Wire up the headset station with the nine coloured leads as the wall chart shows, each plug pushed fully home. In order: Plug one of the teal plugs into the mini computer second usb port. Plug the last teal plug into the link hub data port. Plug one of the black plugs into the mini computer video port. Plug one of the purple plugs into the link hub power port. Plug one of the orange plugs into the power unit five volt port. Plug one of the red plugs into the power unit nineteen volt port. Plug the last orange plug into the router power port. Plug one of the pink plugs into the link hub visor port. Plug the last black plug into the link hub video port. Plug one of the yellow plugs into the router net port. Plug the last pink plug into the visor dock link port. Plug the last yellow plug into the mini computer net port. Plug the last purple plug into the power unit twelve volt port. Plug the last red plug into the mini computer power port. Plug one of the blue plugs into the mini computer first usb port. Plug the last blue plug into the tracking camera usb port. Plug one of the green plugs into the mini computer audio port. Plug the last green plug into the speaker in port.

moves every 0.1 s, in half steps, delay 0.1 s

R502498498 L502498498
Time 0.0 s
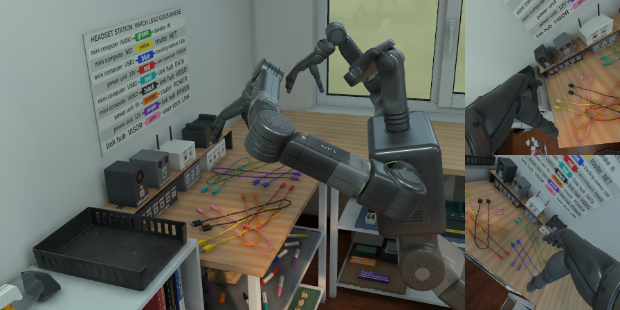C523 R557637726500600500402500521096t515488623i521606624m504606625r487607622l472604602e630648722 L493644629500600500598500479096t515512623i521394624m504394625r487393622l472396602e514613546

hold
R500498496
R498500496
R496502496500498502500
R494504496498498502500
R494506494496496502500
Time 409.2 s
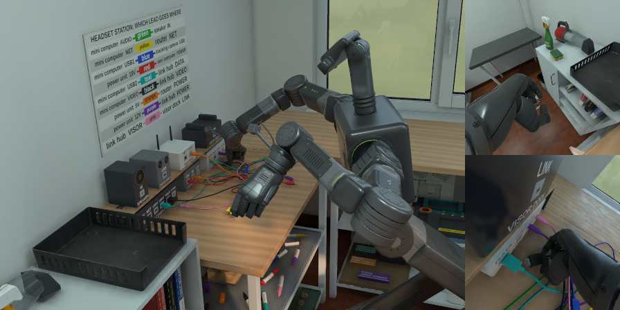C523 R483728774481598506531500595000t511541605i519551608m507545563r489543556l478542551e555646757 L495662547466591523557500582006t517469607i518438608m506457574r490460566l478461560e565638491

R500510500t509518488i504481485l501499501
R500506500t509517489i504483487m500500502r500499502
Rt508512493i502489491m500499503r500499502l500500501
R502502500t507501498i500501497m499499507r500500504l501497503
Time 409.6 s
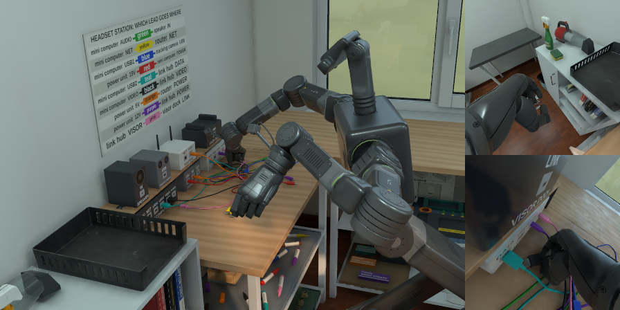C523 R483730774482598506529500596000t511541605i519551608m507544565r490542558l478541552e554647756 L495662547466591523557500582006t517469607i518438608m506457574r490460566l478461560e565638491

Rt505493502i498509500m499500506r501497505l500499505
Rt505492501i498510500m500500506r500498507l500499504
Rt504493501i498509501m500499504r500499505l500500502
R502498500t502496500i499507500m500500503r500500502l501500502
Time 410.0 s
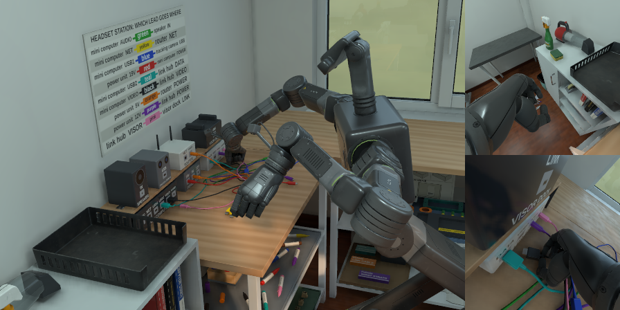C523 R483730774482598506529500596004t517533606i518560607m506544573r490540565l478540557e554647756 L495662547466591523557500582006t517469607i518438608m506457574r490460566l478461560e565638491

Rt500499500i499505500r500500501
Rr500500501
Rt500501500i500501501l500500502
Rt500501500
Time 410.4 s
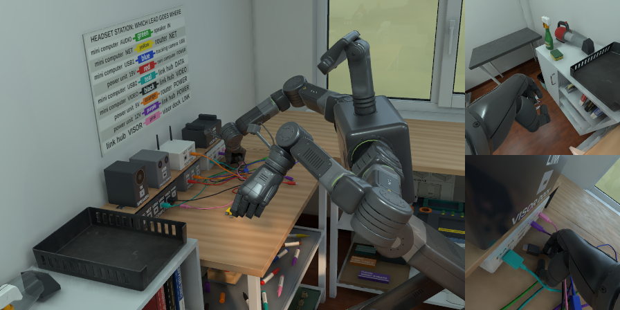C523 R483730774482598506529500596007t517532606i518564607m506544574r490540566l479539558e554647756 L495662547466591523557500582006t517469607i518438608m506457574r490460566l478461560e565638491

Ri500499501
hold
Ri500499500
Ri500499500
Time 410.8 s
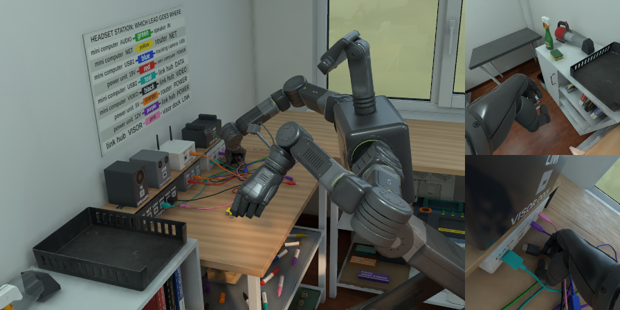C523 R483730774482598506529500596005t518533606i518563608m506544574r490540566l478539560e554647756 L495662547466591523557500582006t517469607i518438608m506457574r490460566l478461560e565638491

Ri500498500
hold
hold
hold
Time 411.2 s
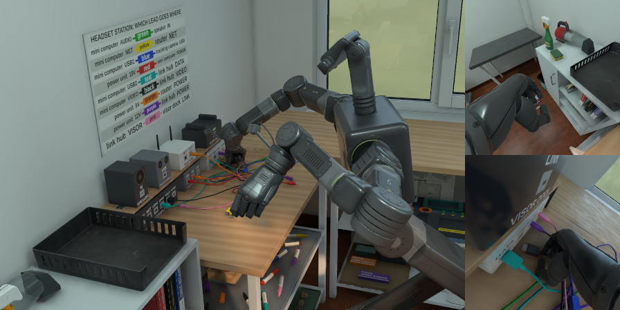C523 R483730774482598506529500596004t517533606i518561608m506544574r490540566l478539560e554647756 L495662547466591523557500582006t517469607i518438608m506457574r490460566l478461560e565638491

R500498504490490505500i500499499
R497498510479480512500
R497496514475476516500
R495496512477478516500
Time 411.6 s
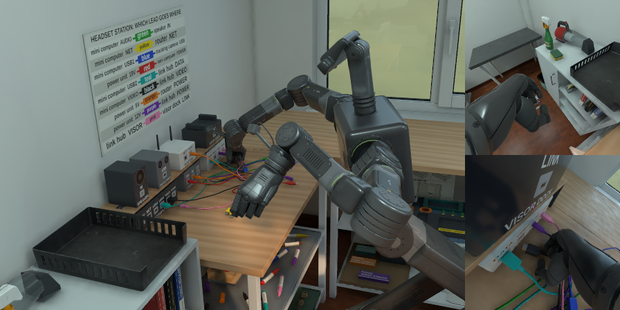C523 R483730775476597493519512597004t517533606i518560608m506544574r490540566l478539560e561647759 L495662547466591523557500582006t517469607i518438608m506457574r490460566l478461560e565638491

R495498508485484511500i499501500
R498498504
hold
R498500502498500500500i500501500
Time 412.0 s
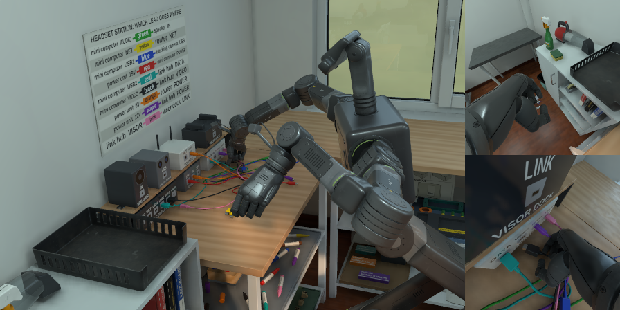C523 R482729775472595485512518598004t517533606i518560608m506544574r490540566l478539560e565648761 L496662547466591523557500582006t517469607i518438608m506457574r490460566l478461560e566638491

Rt500501500i500500501
hold
hold
hold
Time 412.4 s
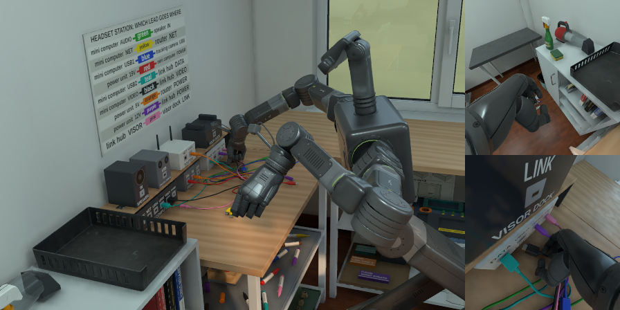C523 R482729775472595485512519597003t518534606i518560608m506544574r490540566l478539560e565648761 L495662547466591523557500582006t517469607i518438608m506457574r490460566l478461560e565638491

Ri500500499
R500500500500498498500
R500500500508500495500
R500500500517500491500
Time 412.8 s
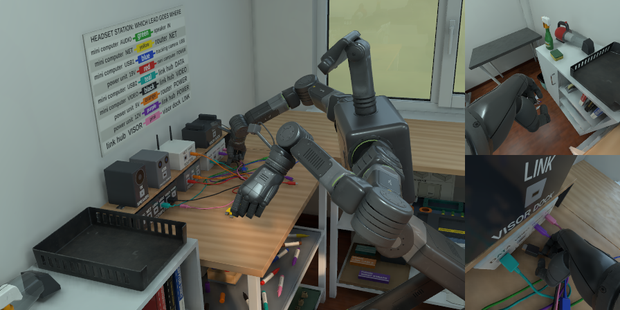C523 R482729775472595486512518598002t518534606i518559608m506544574r490540566l478539560e565648761 L495662547466591523557500582006t517469607i518438608m506457574r490460566l478461560e565638491

R498500500521500490500i500501500
R498498500519500491500
R498496500513500493500
hold
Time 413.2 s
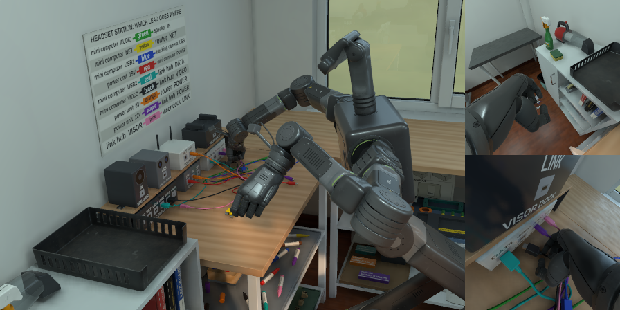C523 R483730776478597498514505599003t518534606i518560608m506544574r490540566l478539560e561648759 L495662547466591523557500582006t517469607i518438608m506457574r490460566l478461560e565638491

hold
Rt500503500i500497500
Rt500504500i500495500
Rt500504500
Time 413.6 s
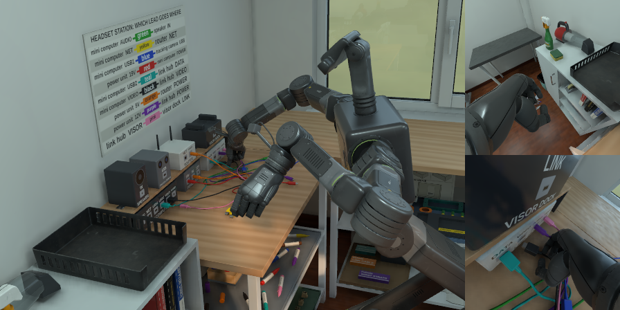C523 R483730776479598499514504599000t518536606i518558608m506544574r490540566l478539560e560647759 L495662547466591523557500582006t517469607i518438608m506457574r490460566l478461560e565638491

Ri501495500
Ri501495500
Rt500501500i501495500
Rt500503500i501495499
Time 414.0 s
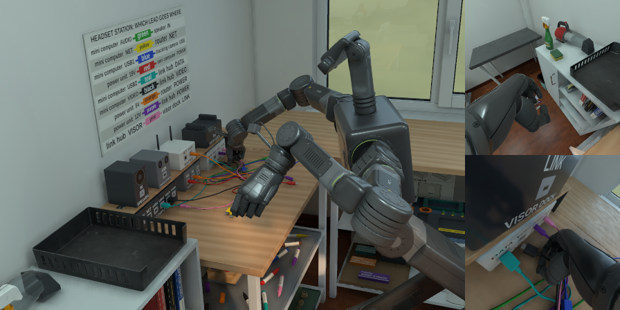C523 R483730776479598499514504599000t517538607i519554609m506544574r490540566l478539560e560647759 L495662547466591523557500582006t517469607i518438608m506457574r490460566l478461560e565638491

Rt500504499i501495498
Rt500505499i500499499
Rt500502498i500497498
Rt501504497i501495497m500500498r500500498l501500498
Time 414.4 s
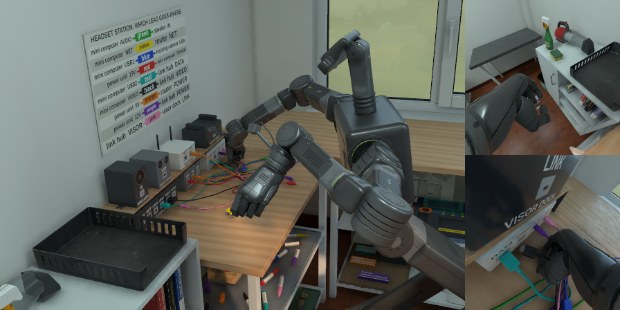C523 R483730776479598499514504599000t517539607i519554609m506544574r490540566l478539560e560647759 L495662547466591523557500582006t517469607i518438608m506457574r490460566l478461560e565638491

Ri501494497m500500497r500500497
Rm500500497l501500497
Rm500500497r500500497
Rt500505498m500500497r500500497l500500498
Rm500500497r500500497l500500498
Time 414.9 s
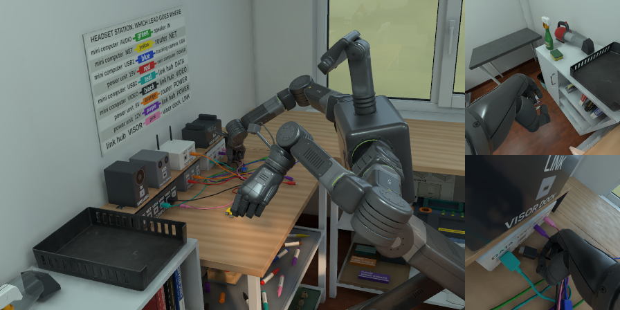C523 R483730776479598499514504599000t518538607i519553608m506544571r490540563l479539557e560647759 L495662547466591523557500582006t517469607i518438608m506457574r490460566l478461560e565638491

Rm500500497r500500497l500500498
Rm500500497l500501498
R496498494502504502500m500500497r500501498l500501498
R493498491504510506500
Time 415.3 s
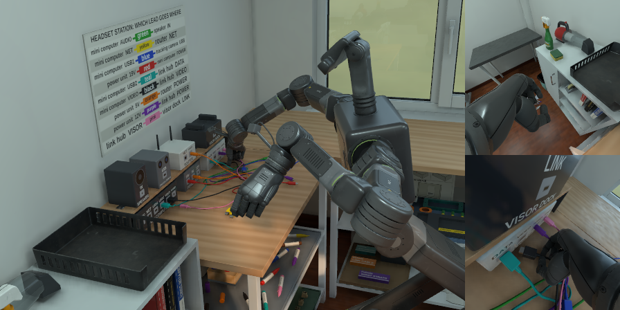C523 R483730776479598499514504599000t518538607i519553608m506544567r490540560l479540554e560647759 L495662547466591523557500582006t517469607i518438608m506457574r490460566l478461560e565638491

R491498487505516508500m500500498l500501498
R491496487507520509500r500501499
R491496485507520509500
R491496485507520509500
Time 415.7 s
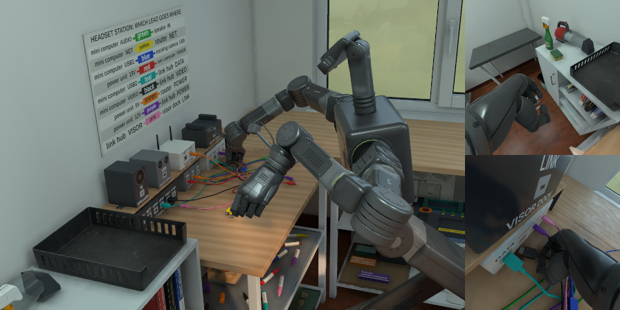C523 R481730775474596505525502597000t518538607i519553608m506544564r490541558l478541552e557648758 L495662547466591523557500582006t517469607i518438608m506457574r490460566l478461560e565638491

R495498490506514506500t500503498i501497498m500500501l500500501
Rt500500499i500502499m500500505r500500503l501498503
R500498498t500496499i499506499m500498506r500499504l501498506
R500498500500502500500t500495500i499507500m500499508r500498504l500499503
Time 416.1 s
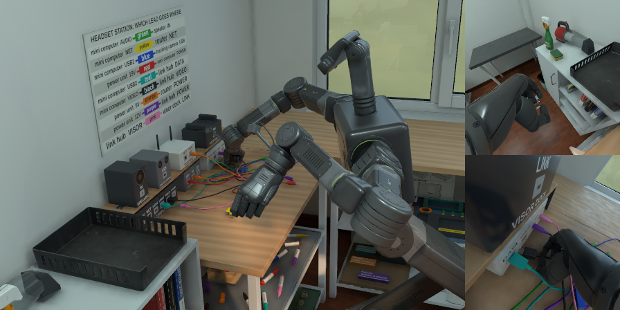C523 R480730774471595510533500595000t518538606i519553608m507544566r490541559l478541553e555648757 L495662547466591523557500582006t517469607i518438608m506457574r490460566l478461560e565638491

Rt500495500i499507500m500498504r500498504l500500502
Rt500496501i499503500m500500502l500500502
Rt500497501i500501500m500501502
Rm500501501r500501501
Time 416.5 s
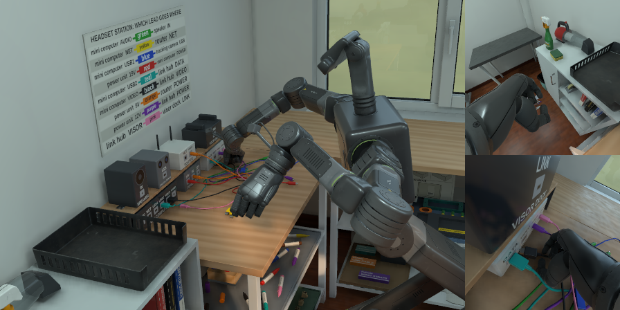C523 R480730774471595510533500594003t517533606i518561608m507542572r490539564l479539557e554649756 L495662547466591523557500582006t517469607i518438608m506457574r490460566l478461560e565638491

R498498500m500501501r500501501l500500502
R494498502500500502500m500501501
R490498503t501499500r500501501
R488496503502500502500
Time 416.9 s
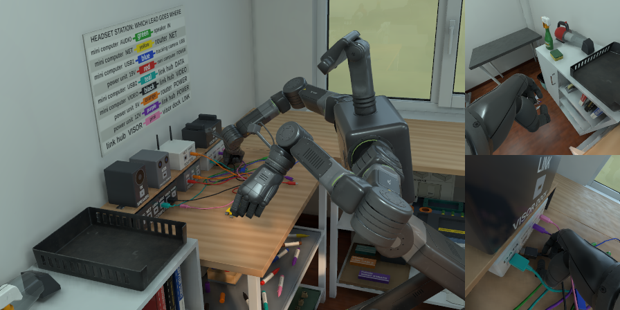C523 R479730774470595510533500594005t517532607i518561608m507543574r490540565l478539560e554649756 L495662547466591523557500582006t517469607i518438608m506457574r490460566l478461560e565638491

R490498501t501500500
Rt501501499
R494496500
R494496500500498500500
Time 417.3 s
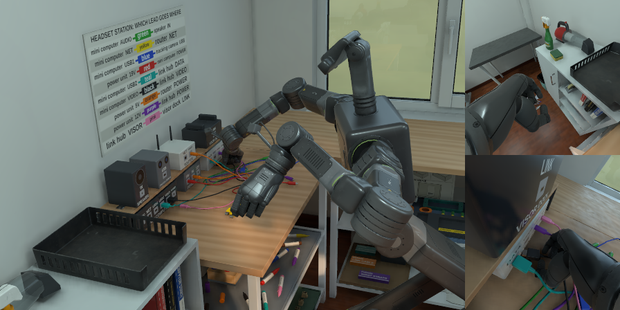C523 R479730774470595511534500594005t517532606i518561608m507544574r491540566l478539560e553649756 L495662547466591523557500582006t517469607i518438608m506457574r490460566l478461560e565638491

Rt501501500i500499500
Rt502501500
hold
R496498500500496498500i500498499
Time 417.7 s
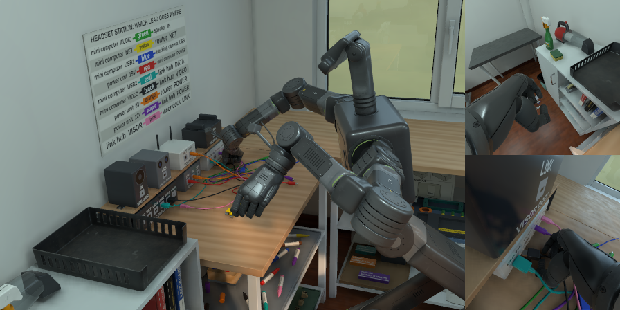C523 R478730775469595511534500594005t517533606i518561608m507544574r490540566l478539560e553649756 L495662547466591523557500582006t517469607i518438608m506457574r490460566l478461560e565638491

R496496500498484494500t502501500
R496496502497470490500
R494496502495460488500
R494496500495462488500
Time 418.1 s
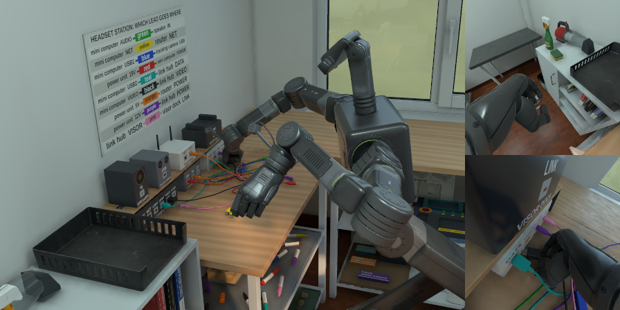C523 R479730775472596506522500597004t518534606i518561608m507544574r490540566l478539560e557648757 L495662547466591523557500582006t517469607i518438608m506457574r490460566l478461560e565638491

R490496499495474490500t499500501e506490502
R484496501t499502500i500497500
R482496499498492496500t499504500i501495500
hold
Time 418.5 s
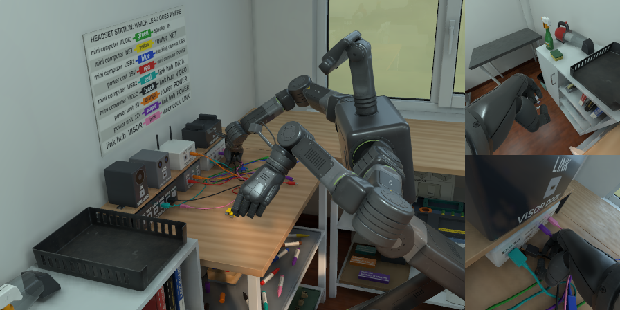C523 R480730775476597501511502599002t518534607i518559607m507544574r490540566l478539560e558648758 L496662547466591523557500582006t517469607i518438608m506457574r490460566l478461560e565638491

Rt500503500i501495500
R480496497t500502500i501495500
Rt500502500
Rt500502500i501495499
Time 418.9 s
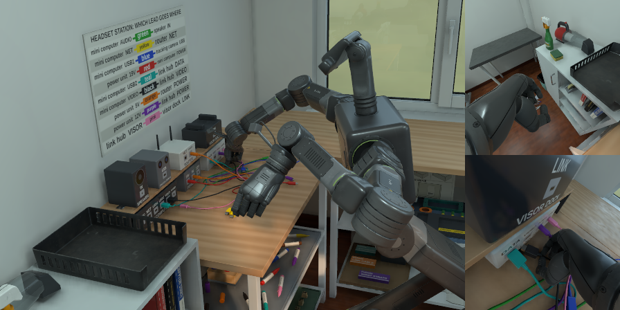C523 R480730775476597501512502599000t518537607i519555608m507544574r490540566l478539560e558647758 L496662547466591523557500582006t517469607i518438608m506457574r490460566l478461560e565638491

Rt500504499i500499499
Rt500505499
Rt500501499i500497499
Rt500503498i501494498m500500498r500500498l501500498
